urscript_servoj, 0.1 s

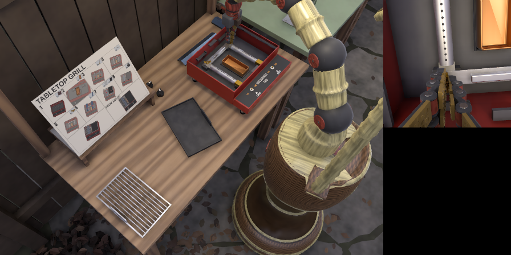R joints 37 36 27 68 -1 49 160, 589 -416 911, 0 -1 -100, 27 96 -1, 2. Torso joints 247. Base. Camera 184 794 2218, 23 -44 -87, -89 -45 0
servoj([0.6381, 0.6218, 0.4628, 1.1886, -0.0099, 0.8606, 2.7850])
rq_move(250)
set_torso([0.247])
set_base([0.000, 0.000, 0.0000])

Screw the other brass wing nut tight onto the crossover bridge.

servoj([0.6395, 0.6222, 0.4617, 1.1871, 0.0001, 0.8611, 2.9081])
rq_move(255)
set_base([0.000, 0.000, 0.0002])
